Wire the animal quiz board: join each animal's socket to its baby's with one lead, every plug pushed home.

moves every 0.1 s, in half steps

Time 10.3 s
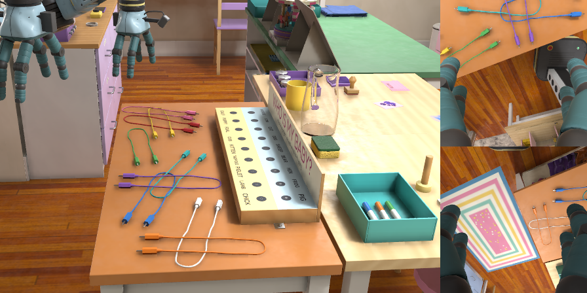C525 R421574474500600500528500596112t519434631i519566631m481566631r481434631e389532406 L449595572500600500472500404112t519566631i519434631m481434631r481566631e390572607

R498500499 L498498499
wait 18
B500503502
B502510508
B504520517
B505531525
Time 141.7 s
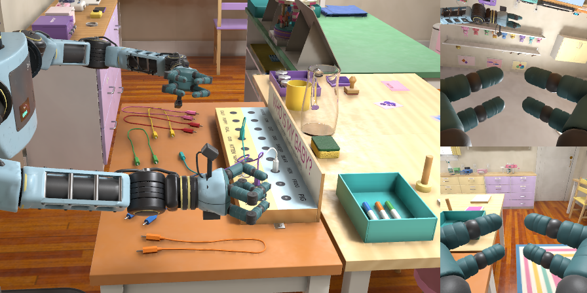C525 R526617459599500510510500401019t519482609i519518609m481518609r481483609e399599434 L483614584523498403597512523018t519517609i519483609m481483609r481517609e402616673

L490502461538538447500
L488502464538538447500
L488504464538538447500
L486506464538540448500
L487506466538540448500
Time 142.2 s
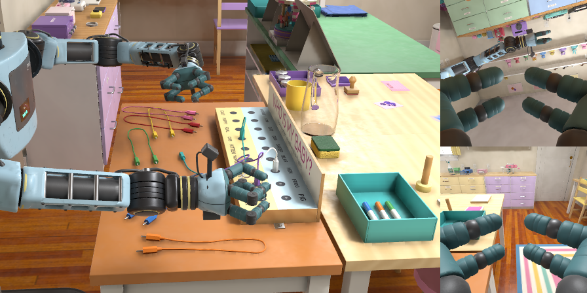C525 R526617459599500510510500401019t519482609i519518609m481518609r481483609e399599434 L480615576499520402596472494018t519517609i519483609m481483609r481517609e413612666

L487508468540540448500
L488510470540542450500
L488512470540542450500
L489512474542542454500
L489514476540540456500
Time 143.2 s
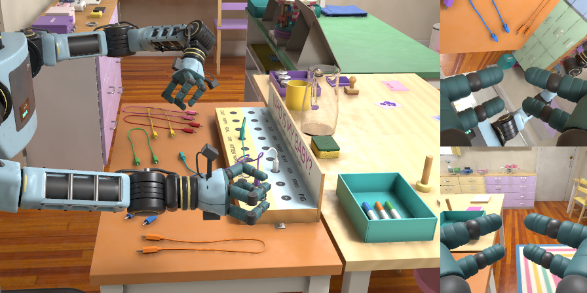C525 R526617459599500511511500401019t519482609i519518609m481518609r481483609e399599434 L477620568482563424559445441018t519517609i519483609m481483609r481517609e425600652

hold
L497504497509506494500
L494510491522520480500
L492516486535532468500
L489520482544540462500
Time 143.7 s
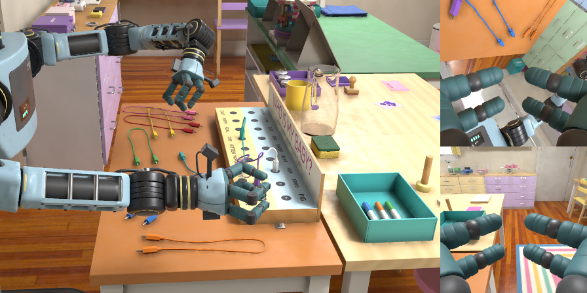C525 R526617459599500510510500401019t519482609i519518609m481518609r481483609e399599434 L476621566481571432549447431018t519517609i519483609m481483609r481517609e426598649

L492524484550542462500
L492526486552542461500
L493528487552542463500
L493530487555540465500
L493538489558538468500
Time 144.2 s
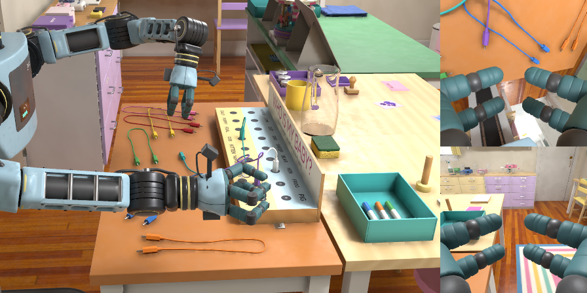C525 R526617459599500510510500401019t519482609i519518609m481518609r481483609e399599434 L475628564488593466513468406018t519517609i519483609m481483609r481517609e430589638

L494550491558536470500
L495570495552530476500
L496592499535522484500e510510460
L496588501520512490500e508520477
L496560501e505514488
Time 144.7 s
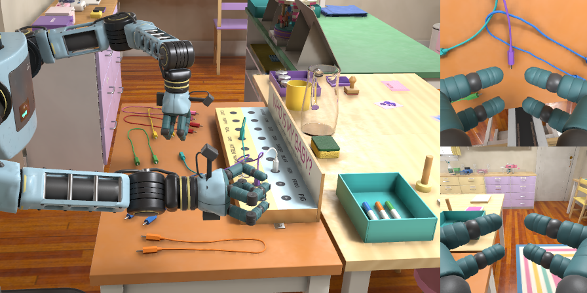C525 R526617459599500511511500401019t519482609i519518609m481518609r481483609e399599434 L475643563499600499491499400018t519517609i519483609m481483609r481517609e432588628

hold
hold
hold
hold
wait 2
R497496503 L497498505
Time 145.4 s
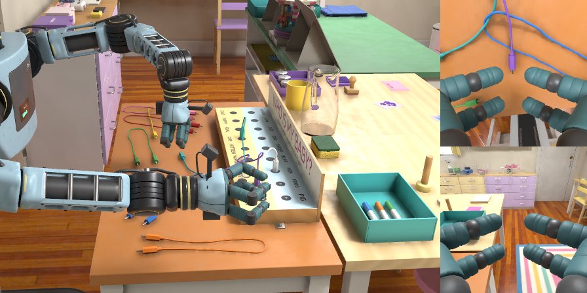C525 R526617459599500511511500401019t519482609i519518609m481518609r481483609e399599434 L475646563500600500490500401018t519517609i519483609m481483609r481517609e432588627

R497496505 L498498507
R498494507
L497500505
R497496505
hold
hold
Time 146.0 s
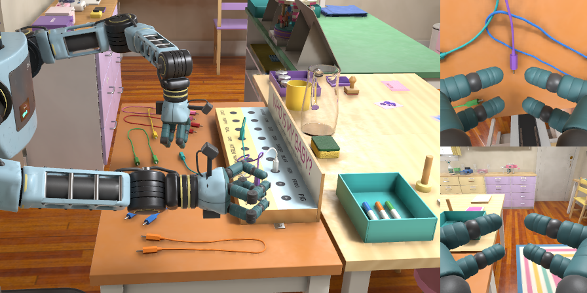C525 R526617460599500511511500401019t519482609i519518609m481518609r481483609e399599434 L475646564500600500490500400018t519517609i519483609m481483609r481517609e432588628

L499528502498500486500
L499556502499498471500
L497580503497498459500
L497586503496498455500
L494588502494498456500
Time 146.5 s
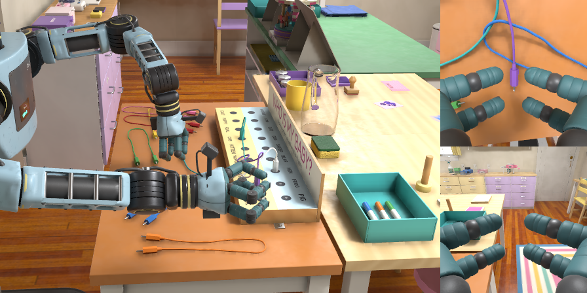C525 R526617460599500511511500401019t519482609i519518609m481518609r481483609e399599434 L475657564519598499491501400018t519517609i519483609m481483609r481517609e432591632

L496586501495498458500
L496574499496500470500
L496558499
L496534501
hold
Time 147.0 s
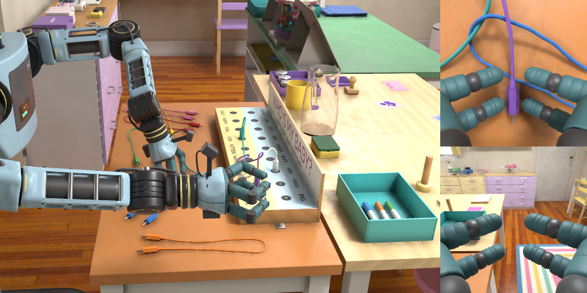C525 R526617460599500511511500401019t519482609i519518609m481518609r481483609e399599434 L475671563537593497492500400018t519517609i519483609m481483609r481517609e432595634

L497504503
Lt500495500i500505500m500505500r500495500
hold
Lt500495500i500505500m500505500r500495500
Lt500495500i500505500m500505500r500495500
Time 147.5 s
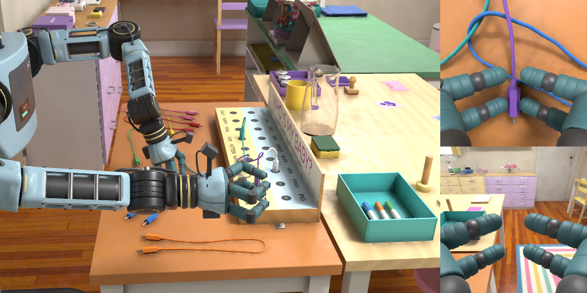C525 R526617460599500511511500401019t519482609i519518609m481518609r481483609e399599434 L475672564537593497492500400010t519513609i519487609m481487609r481513609e432596634

Lt500495500i500505500m500501500r500497500
Lt500495500i500505500r500500499
Lt500495500i500505500m500499499r500501499
Lt500497500i500503500m500501499r500499499
L497500503t500499499i500502498m500504498r500495498
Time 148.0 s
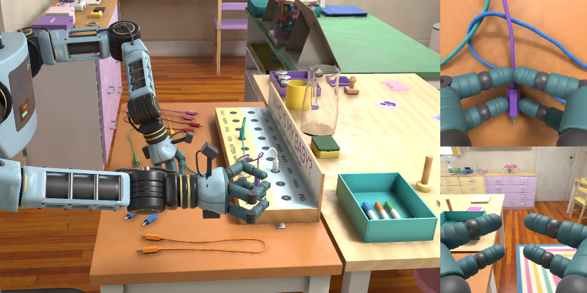C525 R526617460599500511511500401019t519482609i519518609m481518609r481483609e399599434 L475672564537593497492500400000t519506610i519493610m481487609r481513609e432596634

L483496507t500500498i500501498r500496498
L466492511500502500500
L452492515t500500499
L446494516
L446498516500502500500r500497499
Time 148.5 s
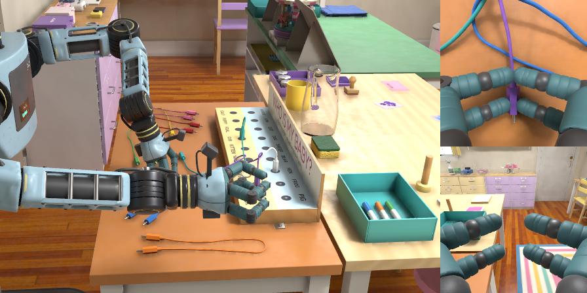C525 R526617460599500511511500401019t519482609i519518609m481518609r481483609e399599434 L469671566537593497491500400000t519507608i519493608m481489609r481511608e431595638

L446498516t500499500
L446500516500504500500
L448502516r500498499
L462502512t500502500i500498500m500500499r500500499
Lt500507501i500493501m500496500r500504500
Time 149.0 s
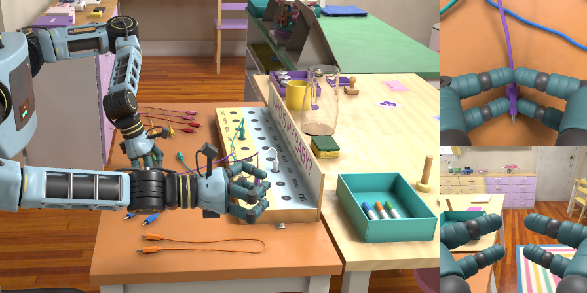C525 R526617460599500511511500401019t519482609i519518609m481518609r481483609e399599434 L460671568537593496489500401000t519507608i519493608m481489609r481510609e429594642

Lt500510500i500490500m500494500r500507500
Li500491501m500494501
L498500501t500505500
Lm500498500
Li500499500
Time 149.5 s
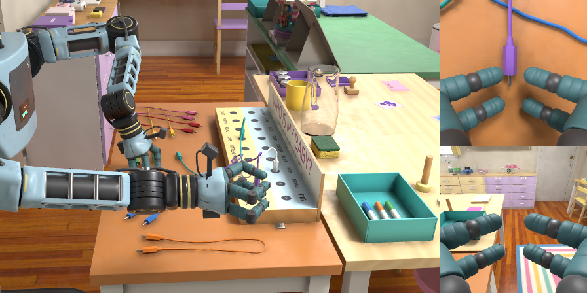C525 R526617460599500511511500401019t519482609i519518609m481518609r481483609e399599434 L458671569537593496489500401018t519517609i519483609m481483609r481517609e429594642

L498496501
L498482501
L499464502501500502500
L499442502502500514500
L501426502503500526500
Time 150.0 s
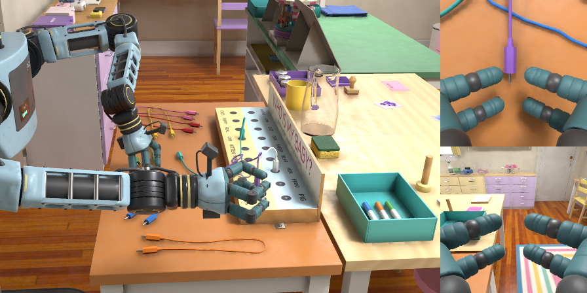C525 R526617460599500511511500401019t519482609i519518609m481518609r481483609e399599434 L458667569535593497489501401019t519517609i519482609m481483609r481517609e429592643

L501418502504500538500
L500416500503500543500
L498414501504500545500
L498418499503500543500
L498440501502500532500
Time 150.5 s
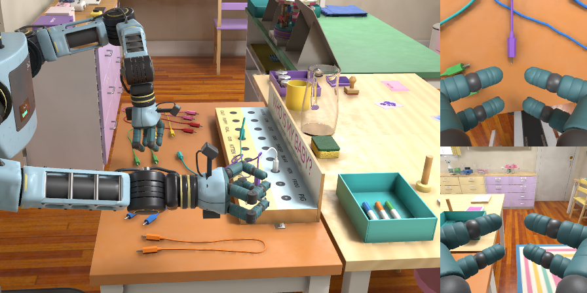C525 R526617460599500511511500401019t519482609i519518609m481518609r481483609e399599434 L458650569508600499489500401019t519517609i519482609m481483609r481517609e428586641

hold
L496488501
hold
hold
hold
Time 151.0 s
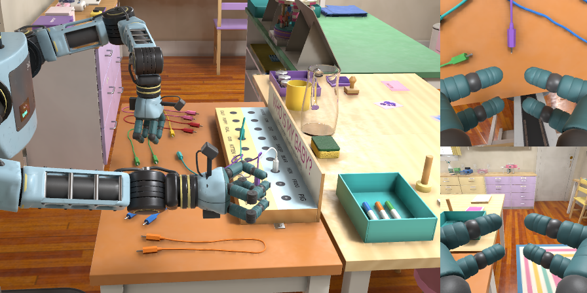C525 R526617460599500511511500401019t519482609i519518609m481518609r481483609e399599434 L457646569500600500489500401019t519517609i519482609m481483609r481517609e429586640

hold
hold
L527532501
L556566500e515528471
L574594499e520542459
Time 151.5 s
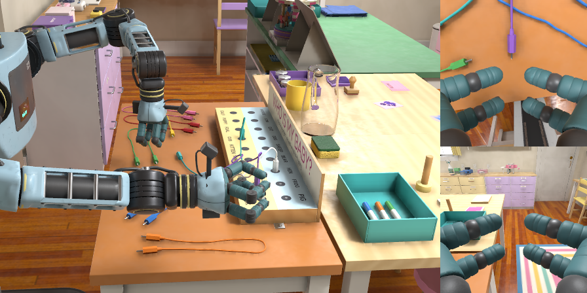C525 R526617460599500510510500401019t519482609i519518609m481518609r481483609e399599434 L461650569500600500489500401019t519517609i519482609m481483609r481517609e430588638

L576600498e520552457
L562602498499502498500e516554460
L548598500e512558468
L529584501e508546475
L513562501
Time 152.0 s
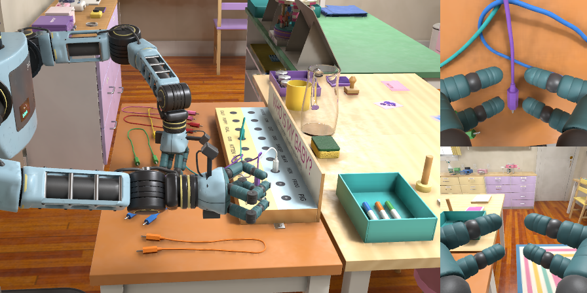C525 R526617460599500511511500401019t519482609i519518609m481518609r481483609e399599434 L473668568499600500489500401019t519517609i519482609m481483609r481517609e433598631

L502542501
L498526501
L498516501
Lt500495500i500499502m500505500r500495500
L498512501
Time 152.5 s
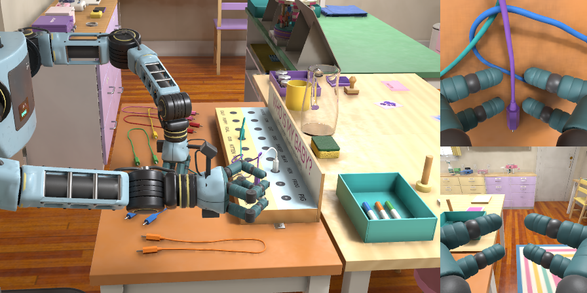C525 R526616460599500511511500401019t519482609i519518609m481518609r481483609e399599435 L474675568501600500488500401018t519516608i519482607m481483608r481517608e433600630

Li500498502
Lt500496501m500504501r500496501
Lt500496501m500504501r500496501
Lt500496501m500504501r500496501
Lt500496501i500498502m500504501r500496501
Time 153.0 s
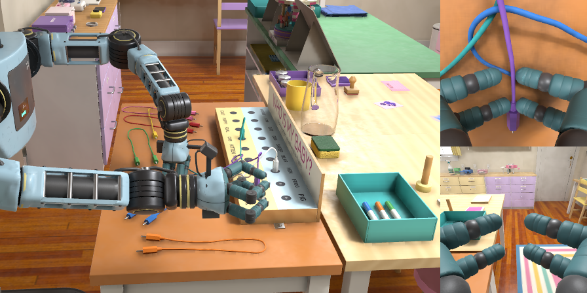C525 R526617460599500511511500401019t519482609i519518609m481518609r481483609e399599435 L474675568501600500488500401011t519509608i519482607m481490608r481510608e433600630

Lt500496501m500499501r500501501
Lt500496501
Lt500495501
Lt500496501
Lt500500499i500500502m500502500r500499500
